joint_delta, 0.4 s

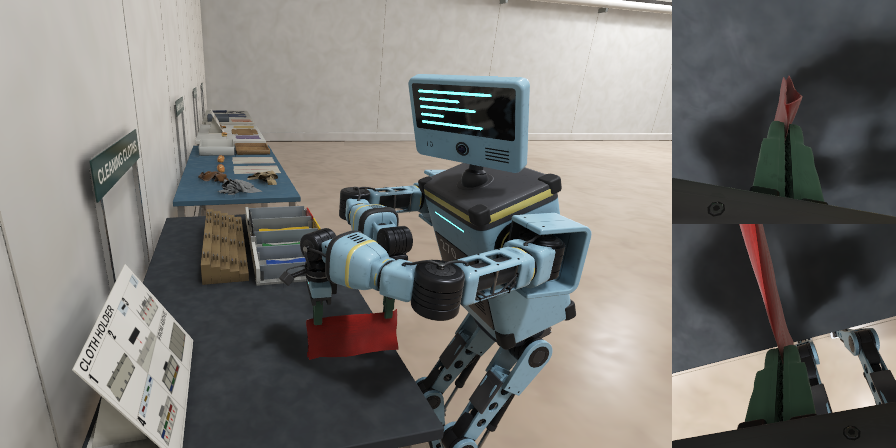R joints 113 -5 -90 93 -89 90 -80, 366 118 149, 0 0 -100, -4 -100 0, 2. L joints 111 23 -88 81 89 -91 55, 556 109 147, 0 0 -100, -5 -100 0, 2. Torso joints 448. Base. Camera 754 1004 743, -24 -91 -34, -97 24 4

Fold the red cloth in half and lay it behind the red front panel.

R530508534510534531480501 L528504522505520465525501 B500500500
